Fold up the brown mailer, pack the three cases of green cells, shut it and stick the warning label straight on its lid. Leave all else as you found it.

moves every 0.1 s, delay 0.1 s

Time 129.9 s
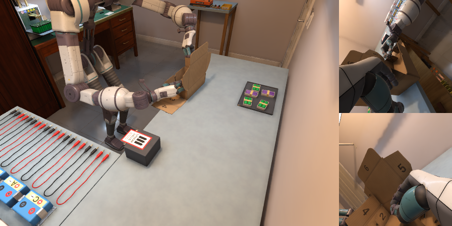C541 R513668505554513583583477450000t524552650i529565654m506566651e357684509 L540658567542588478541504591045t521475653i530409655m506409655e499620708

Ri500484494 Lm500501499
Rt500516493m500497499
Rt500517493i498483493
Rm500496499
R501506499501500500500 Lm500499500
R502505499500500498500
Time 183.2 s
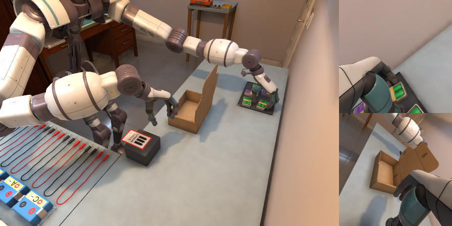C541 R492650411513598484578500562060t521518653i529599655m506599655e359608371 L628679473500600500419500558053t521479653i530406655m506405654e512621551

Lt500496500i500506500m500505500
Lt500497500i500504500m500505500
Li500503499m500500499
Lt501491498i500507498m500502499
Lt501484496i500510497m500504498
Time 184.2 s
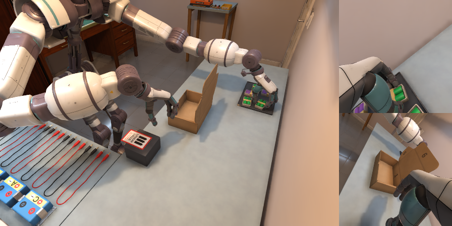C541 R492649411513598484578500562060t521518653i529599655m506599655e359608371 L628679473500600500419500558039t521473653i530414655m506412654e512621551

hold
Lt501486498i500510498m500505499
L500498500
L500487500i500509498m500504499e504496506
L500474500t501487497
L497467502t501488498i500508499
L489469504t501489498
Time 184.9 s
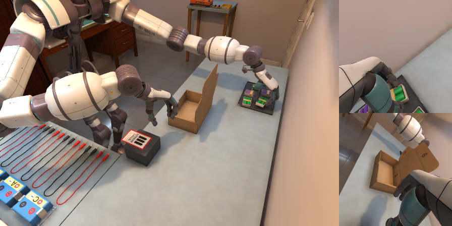C541 R492649411513598484578500562060t521518653i529599655m506599655e359608371 L627670473500600500419500558039t521473653i530414655m506412655e513620554

L475476510500499501500i499507498m500503499
L462480514500498500500t501490498
L453483518500498500500
L450482519500498501500t501489498
L449483520500498502500t501487498i500508499m500504499
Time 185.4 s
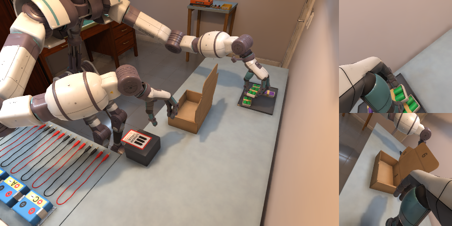C541 R492649411513598484578500562060t521518653i529599655m506599655e359608371 L609659481502600500417501556040t521473653i529414654m506412654e509633574

L448487519500497502500t501486497i500509498
L448491519e485519537
L448494520500498501500e485517536
L447497521500497502500e484516534
L446499521500497502500
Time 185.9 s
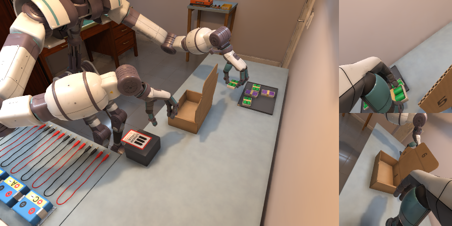C541 R492650411513598484578500562060t521518653i529599655m506599655e359608371 L582655491501600499414501552039t521473653i529414655m506412655e501644593

L447499520501497502500
L447500520501497501500
L448500517
L450500514500498501500
L454500502500498502500
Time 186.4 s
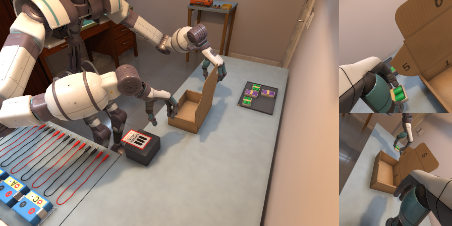C541 R492649411513598484578500562060t521518653i529599655m506599655e359608371 L556654500502600499412502548039t521473653i529414654m506412655e491651608

L459501489501498502500
L465501472
L470502459501499501500
L474502452e504507456
L475501449e504505454
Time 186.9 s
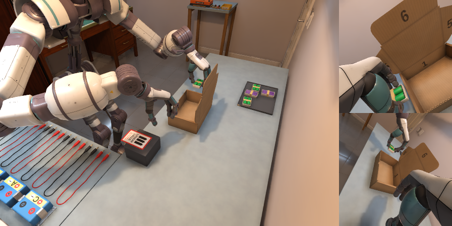C541 R492650411513598484578500562060t521518653i529599655m506599655e359608371 L538655486500600500411500546039t521473653i529414654m506412655e489656595

L476501449500499500500e502504453
L477501450e500504453
L478502451e499503454
L479502451e498502455
L480503451e496500455
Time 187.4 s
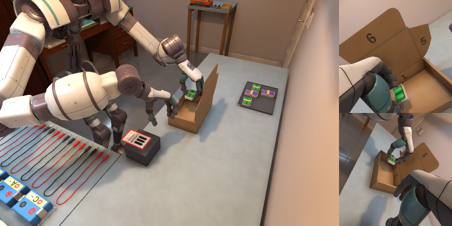C541 R492650411513598484578500562060t521518653i529599655m506599655e359609371 L526656460500600500411500545039t521473653i529414654m506412655e489658572

L482501453e495498458
L487501469e496499472
L494501487
hold
hold
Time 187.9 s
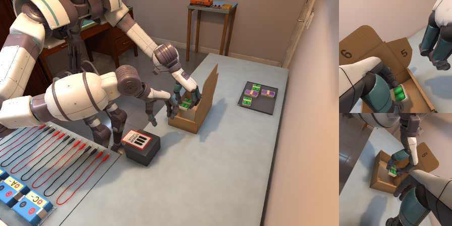C541 R492650411513598484578500562060t521518653i529599655m506599655e359609371 L521657447500600500411500545039t521473653i529414654m506412655e488658559

hold
hold
L500514500
L500528500
L500537500
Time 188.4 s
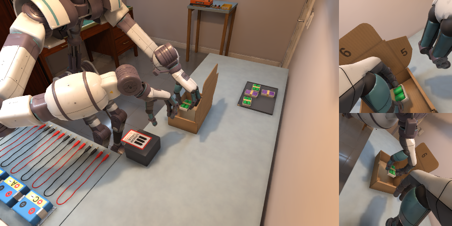C541 R492650411513598484578500562060t521518653i529599655m506599655e359609371 L521663447500600500411500545039t521473653i529414654m506412655e486660561

L500535500
L500532500e492508511
L499528500
L500519500
L500515500
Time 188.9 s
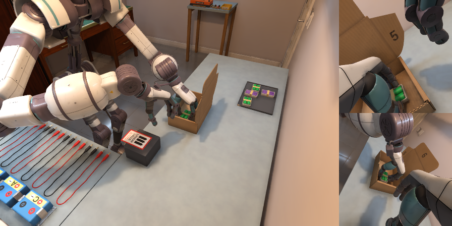C541 R492649411513598484578500562060t521518653i529599655m506599655e359608371 L521678447500600500411500545039t521473653i529414654m506412655e481664566

L500508500
hold
Lt500486497m501505498
hold
L500500500
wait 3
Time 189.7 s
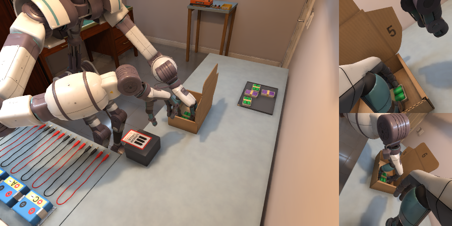C541 R492649411513598484578500562060t521518653i529599655m506599655e359608371 L521679447500600500411500545040t521473653i529413654m506412654e481665566

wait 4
Lm500505499
Lt500493499i500504499m500502499
Lt500501500i500499500m501500500
Lm500499500
Lt500501500
Li500499500m500499500
Lt500501500i500498500m500498500
Lt500505500i500494500m500494500
Lt500508500i500492500m500494500
Lt500505500i500494500
hold
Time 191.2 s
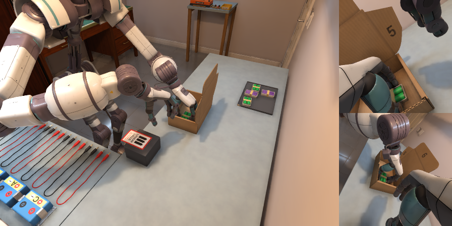C541 R492649411513598484578500562060t521518653i529599655m506599655e359608371 L521679447500600500411500545054t521480653i530405655m506405654e481665566

hold
Lm499499500
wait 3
Lt501500501
L500488500
L500471500
L501457502
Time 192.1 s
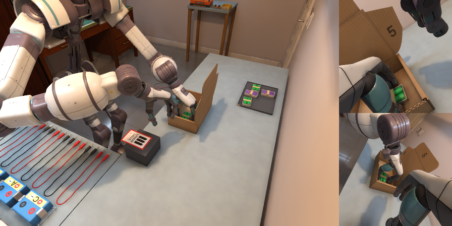C541 R492650411513598484578500562060t521518653i529599655m506599655e359608371 L521676447500600500411500545056t522481654i530404655m505404654e482663565

L501457505t500500499
L507465516e514488504
L513478532e512492523
L520488546e509496538
L521493553e506498545
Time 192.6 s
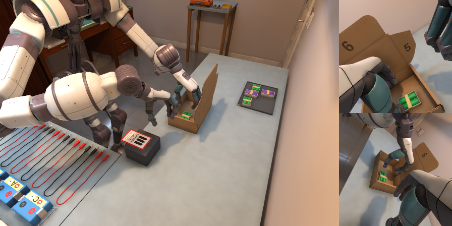C541 R492650411513598484578500562060t521518653i529599655m506599655e359608371 L525659456501600500411501545056t522480653i530404655m505403654e488659571

L523495554e504497548
L523497553e502496548
L525498552500499500500e500494547
L525499552500498501500e499493546
L527498550
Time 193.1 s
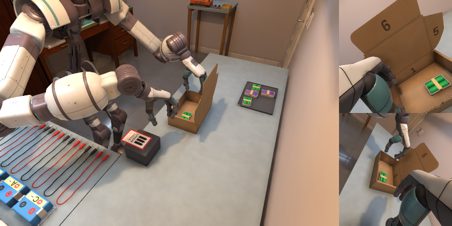C541 R492649411513598484578500562060t521518653i529599655m506599655e359608371 L537657483500600500410501544056t522480653i530404655m505403654e489657596

L528498545501498500500
L532498534
L537498519
L544498503500499500500
L550497489500498500500
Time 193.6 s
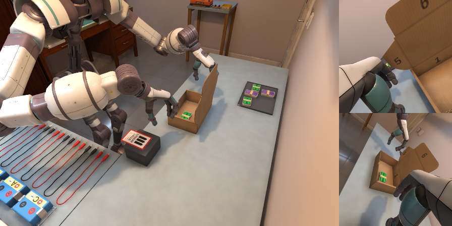C541 R492649411513598484578500562060t521518653i529599655m506599655e359608371 L553656500500600500409500542056t522481653i530404655m505403654e491652606

L553496480
L554496477500498499500
L553497477e521483467
L553499477500498499500e520481467
L553502478
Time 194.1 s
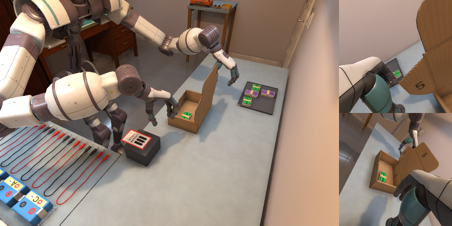C541 R492650411513598484578500562060t521518653i529599655m506599655e359609371 L580654491499600500408499540056t522481653i530404655m505403654e502644589

L553506477
L552512477500498498500
L551515477
L538512483
L519505492
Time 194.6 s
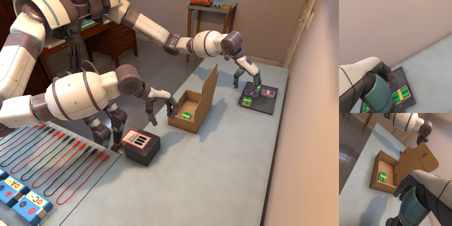C541 R492650411513598484578500562060t521518653i529599655m506599655e359608371 L606659479498600501407498537056t522480653i530404655m505403654e508634569

L504501498
hold
hold
hold
hold
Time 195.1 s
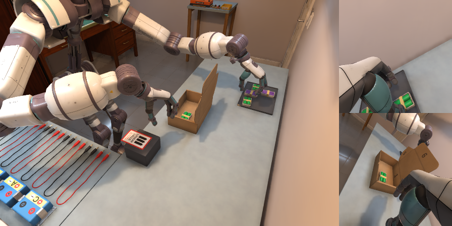C541 R492649411513598484578500562060t521518653i529599655m506599655e359608371 L609660479500600500407500537056t522481653i530404655m505403654e508634569

L501501498
hold
hold
hold
L500503501
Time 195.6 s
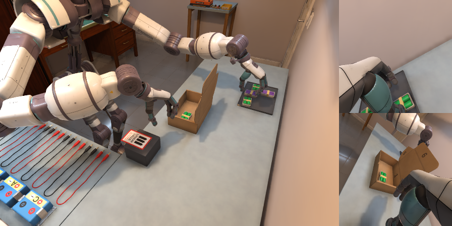C541 R492649411513598484578500562060t521518653i529599655m506599655e359608371 L609660478500600500407500537056t522481653i530404655m505403654e508634569

L500516504500499500500
L500531506500498500500
L499537505
L500533502
L500526501
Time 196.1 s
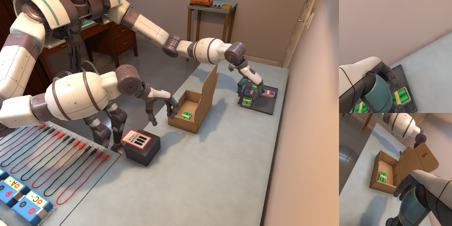C541 R492649411513598484578500562060t521518653i529599655m506599655e359609371 L609673480500600500407500536056t522481653i530404655m505403654e505639570

L500521500
L500512500e499502503
Le500499503
hold
hold
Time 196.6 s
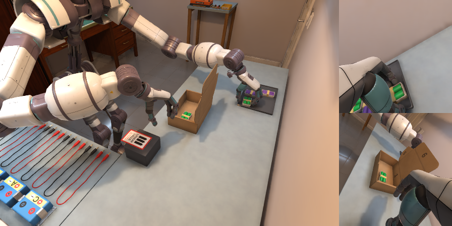C541 R492649411513598484578500562060t521518653i529599655m506599655e359608371 L609679480500600500407500536056t522481653i530404655m505403654e504640570

hold
hold
L500499500
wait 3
L500489501
L500478501
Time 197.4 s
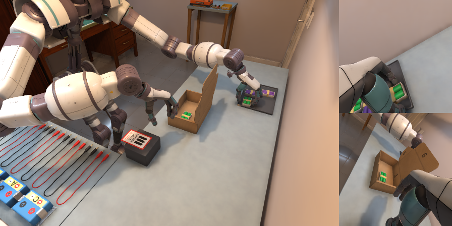C541 R492649411513598484578500562060t521518653i529599655m506599655e359608371 L609679480500600500407500536056t522481653i530404655m505403654e505640570

L500471500
L499475499
L500484500
hold
L500500500
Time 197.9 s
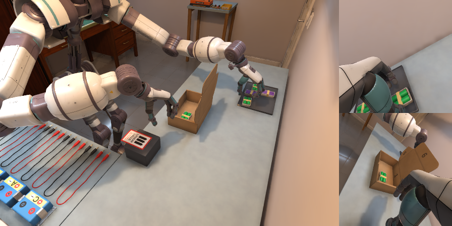C541 R492649411513598484578500562060t521518653i529599655m506599655e359608371 L609667480500600500407500536056t522481653i530404655m505403654e507637571

hold
L499502499
L499513500
L499524500
L499529500
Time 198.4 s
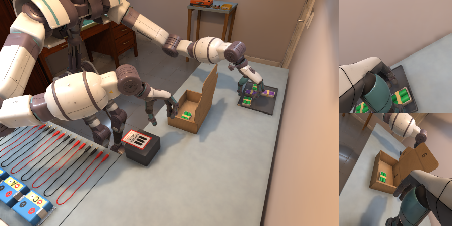C541 R492649411513598484578500562060t521518653i529599655m506599655e359608371 L609672480500600500407500536056t522481653i530404655m505403654e505638570

L500523500
L500514500
hold
hold
hold
